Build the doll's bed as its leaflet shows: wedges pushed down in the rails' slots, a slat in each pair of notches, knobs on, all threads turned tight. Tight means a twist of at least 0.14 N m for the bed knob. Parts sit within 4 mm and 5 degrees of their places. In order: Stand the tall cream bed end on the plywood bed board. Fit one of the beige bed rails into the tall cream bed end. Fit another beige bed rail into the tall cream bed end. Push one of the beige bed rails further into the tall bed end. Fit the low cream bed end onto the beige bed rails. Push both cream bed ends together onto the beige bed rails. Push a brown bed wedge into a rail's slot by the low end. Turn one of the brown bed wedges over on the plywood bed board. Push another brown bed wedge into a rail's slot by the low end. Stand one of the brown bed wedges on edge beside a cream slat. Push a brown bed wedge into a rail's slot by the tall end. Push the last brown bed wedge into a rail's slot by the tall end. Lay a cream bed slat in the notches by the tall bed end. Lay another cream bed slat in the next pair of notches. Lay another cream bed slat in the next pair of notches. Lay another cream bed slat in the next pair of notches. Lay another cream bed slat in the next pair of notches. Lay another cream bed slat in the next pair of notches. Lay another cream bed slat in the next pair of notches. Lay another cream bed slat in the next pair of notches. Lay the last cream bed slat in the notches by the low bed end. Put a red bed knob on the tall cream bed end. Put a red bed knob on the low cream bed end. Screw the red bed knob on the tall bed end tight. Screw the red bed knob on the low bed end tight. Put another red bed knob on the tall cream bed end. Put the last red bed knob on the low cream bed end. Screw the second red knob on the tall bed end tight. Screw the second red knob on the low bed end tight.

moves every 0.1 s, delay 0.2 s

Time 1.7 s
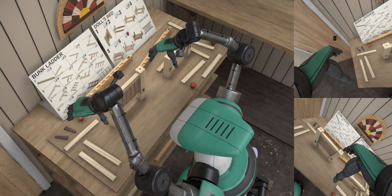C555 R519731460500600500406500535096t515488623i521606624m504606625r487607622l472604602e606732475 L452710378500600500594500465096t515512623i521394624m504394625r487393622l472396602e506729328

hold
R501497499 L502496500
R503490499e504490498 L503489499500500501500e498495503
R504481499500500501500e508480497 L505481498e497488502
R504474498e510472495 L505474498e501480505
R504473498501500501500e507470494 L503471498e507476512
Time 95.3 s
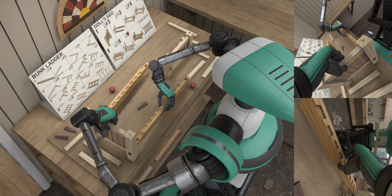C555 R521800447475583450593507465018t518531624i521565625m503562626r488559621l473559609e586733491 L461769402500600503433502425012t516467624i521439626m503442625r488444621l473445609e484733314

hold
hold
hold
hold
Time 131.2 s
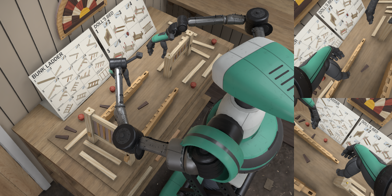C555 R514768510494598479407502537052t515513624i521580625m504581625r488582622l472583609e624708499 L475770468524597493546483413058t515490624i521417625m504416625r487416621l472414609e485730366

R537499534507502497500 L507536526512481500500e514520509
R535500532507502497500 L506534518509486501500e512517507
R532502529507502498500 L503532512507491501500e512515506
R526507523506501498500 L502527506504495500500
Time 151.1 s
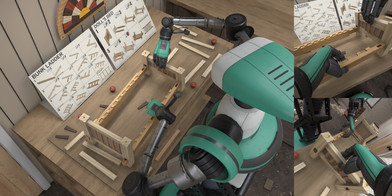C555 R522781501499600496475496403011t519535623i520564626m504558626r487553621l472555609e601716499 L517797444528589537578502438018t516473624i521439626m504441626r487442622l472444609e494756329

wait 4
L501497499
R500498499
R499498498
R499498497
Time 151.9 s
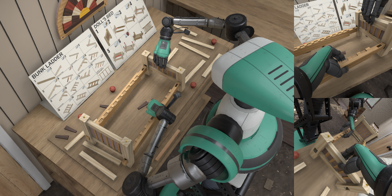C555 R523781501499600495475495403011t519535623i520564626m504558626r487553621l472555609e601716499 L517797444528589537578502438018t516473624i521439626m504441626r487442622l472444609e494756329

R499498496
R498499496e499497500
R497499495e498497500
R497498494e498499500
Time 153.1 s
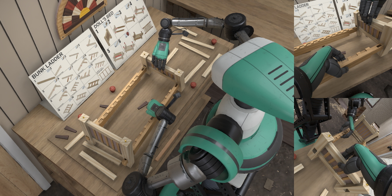C555 R521781499500600497475497403011t519535623i520564627m504559626r487554622l472555609e600715499 L517797444528588537578502438018t516473624i521439626m504440626r487442623l472444609e494756329

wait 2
R499498497
R498498495
R497498494
R496498493
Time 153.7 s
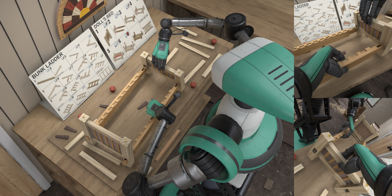C555 R521781498500600496475497403011t519535623i520564627m504559626r487554622l472555609e600715499 L517797444528589537578502438018t516473624i521439626m504440626r487442623l472444609e494756329

R501498499500500500500 L500498499
R502498501
hold
hold
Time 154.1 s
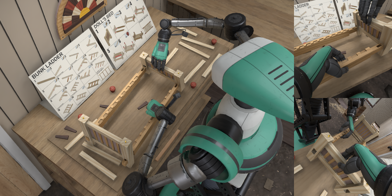C555 R521781498500600497475497403011t519535623i520564627m504559626r487554622l472555609e600715499 L517798444528589537578502438018t516473624i521439626m504440626r487442623l472444609e494756329

hold
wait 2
R499499497
R498499495
R497498494
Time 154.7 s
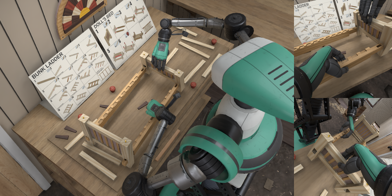C555 R521781498500600497474497403011t519535623i520564627m504559626r487554622l472555609e600715499 L516798444528589537578502438018t516473624i521439626m504440626r487442623l472444609e494756329

R497498493
R501498500500500500500 L500498499
hold
hold
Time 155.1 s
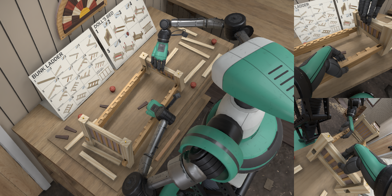C555 R520781497500600498474498403011t519535623i520564627m504559626r487554622l472555609e600715499 L516798443527589537578502438018t516473624i521439625m504441626r487442622l472444609e494756329

hold
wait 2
R500499498
R499499496
R498498495
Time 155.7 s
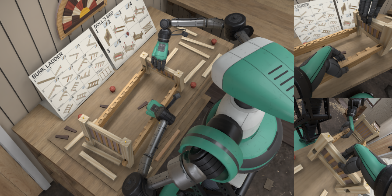C555 R520781497501600498474498403011t519535623i520564627m504559626r487554622l472555609e600715499 L516798443528589537578502438018t516473624i521439626m504440626r487442622l472444609e494756329

R497498494
R496498492
R501498500500500500500 L500498499
R502498501
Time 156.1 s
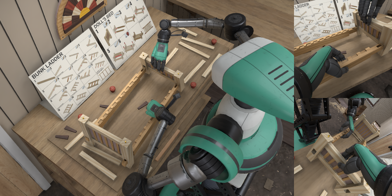C555 R520781497501600498474498403011t519535623i520564627m504559626r487554622l472555609e600715499 L516798443527589537578502438018t516473624i521439625m504441626r487442622l472444609e494756329

hold
hold
hold
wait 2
R499498497
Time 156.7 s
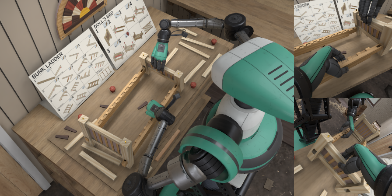C555 R520781497501600498474499403011t519535623i520564627m504559626r487554622l472555609e600715499 L516798443528589537578502438018t516473624i521439625m504441626r487443622l472444609e494756328

R498498495
R497498493
R497498493
R501498500500500500500 L500498499
hold
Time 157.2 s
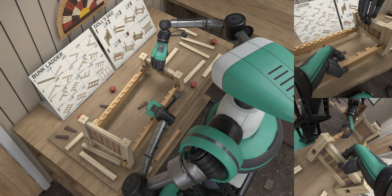C555 R520781496501600499474499403011t519535623i520564627m504559626r487554622l472555609e599715499 L516798443527589537578502438018t516473624i521439625m504441626r487443622l472444609e494755328

hold
hold
hold
hold
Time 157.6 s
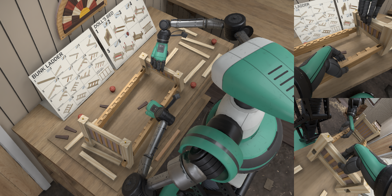C555 R520781496501600499474499403011t519535623i520564627m504559626r487554622l472555609e600715499 L516798443528589537578502438018t516473624i521439625m504441626r487443622l472444609e494755328

R501498501
R502498503
R506498508
R509499513
R510499516
R510498515
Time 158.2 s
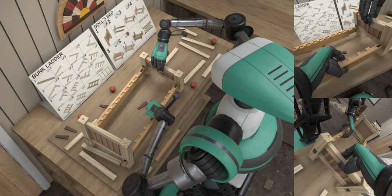C555 R521781498501600499474499403011t519535623i520564627m504559626r487554621l472555609e600715499 L516798443528588538578502438018t516473624i521439625m504441626r487443622l472444609e494755328

R507498511
R505498506
hold
hold
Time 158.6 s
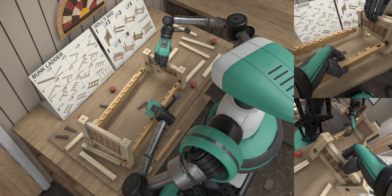C555 R524781504501600498474499403011t519535623i520564627m504559626r487554621l472555609e601716499 L516798443528589537578502438018t516473624i521439625m504440626r487443622l472444609e494755328

hold
hold
hold
R500499499
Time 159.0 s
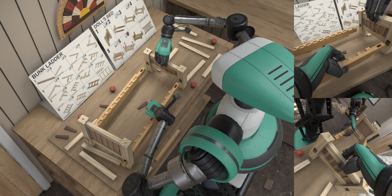C555 R525781505501600498474499403011t519535623i520564627m504559626r487554621l472555609e602716499 L516798443528589537578502438018t516473624i521439625m504440626r487443622l472444609e494755328

R500499499500499501500
R500500500499499502500 L500496499
R500501500497498502500 L500495498501500499500
R500502500496497503500 L500495498
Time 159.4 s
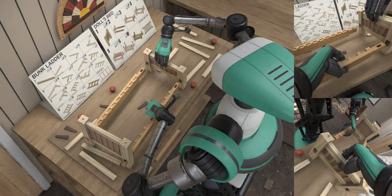C555 R525781505501600498475499403011t519535623i520564627m504559626r487554621l472555609e601716499 L516798443528589537578502438018t516473624i521439625m504440626r487443622l472444609e494755328

R500502500496497504500 L500495498501500499500
R500503500496497504500
R499503500496496504500 L500497499
R500502500496497503500
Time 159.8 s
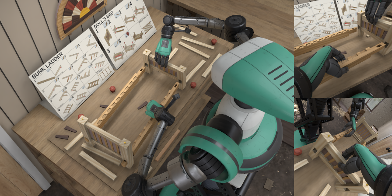C555 R524782505497600493478492403011t519535623i520564627m504559626r487553621l472555609e600718499 L516796443528588539578502438018t516473624i521439625m504440626r487442622l472444609e493755327

R500501500497498503500
R500500500
R500499500499499501500
hold
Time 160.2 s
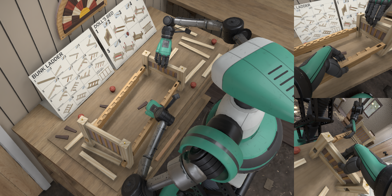C555 R524784505492599487483486403011t519535623i520564627m504559626r487554621l472555609e599720498 L516796442528588539578502438018t516473624i521439625m504440626r487443622l472444609e493755327

hold
R501499499
hold
hold
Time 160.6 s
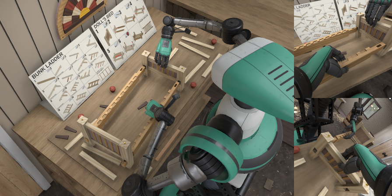C555 R523784505491599486484484403011t519535623i520564627m504559626r487554621l472555609e598720498 L516796442528588539578502438018t516473624i521439625m504440626r487443622l472444609e493755327

hold
R500498498
R499498496
R499498496
